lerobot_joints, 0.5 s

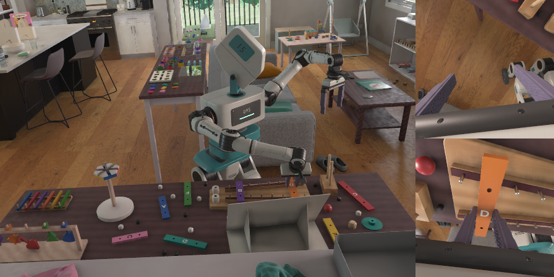R joints 94 12 -106 53 -48 88 74, 496 -33 821, -39 31 -87, -61 -79 0, 32. L joints -8 125 26 98 127 -98 21, 375 399 1049, 0 0 -100, 0 -100 0, 128. Torso joints 249. Base. Camera 1483 -1178 1830, -74 51 -45, 59 80 -7
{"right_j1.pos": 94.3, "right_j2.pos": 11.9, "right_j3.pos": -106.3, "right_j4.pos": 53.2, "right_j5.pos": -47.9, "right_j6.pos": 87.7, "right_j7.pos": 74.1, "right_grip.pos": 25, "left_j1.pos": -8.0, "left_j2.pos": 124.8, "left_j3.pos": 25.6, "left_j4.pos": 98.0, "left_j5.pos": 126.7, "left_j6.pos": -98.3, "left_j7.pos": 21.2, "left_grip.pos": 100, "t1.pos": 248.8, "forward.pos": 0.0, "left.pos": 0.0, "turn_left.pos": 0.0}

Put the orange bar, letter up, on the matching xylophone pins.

{"right_j1.pos": 92.3, "right_j2.pos": 11.6, "right_j3.pos": -106.8, "right_j4.pos": 52.5, "right_j5.pos": -48.7, "right_j6.pos": 86.3, "right_j7.pos": 73.0, "right_grip.pos": 17, "left_j1.pos": -8.1, "left_j2.pos": 124.9, "left_j3.pos": 25.6, "left_j4.pos": 98.0, "left_j5.pos": 126.7, "left_j6.pos": -98.2, "left_j7.pos": 21.2, "left_grip.pos": 100, "t1.pos": 248.8, "forward.pos": 0.0, "left.pos": 0.0, "turn_left.pos": 0.0}
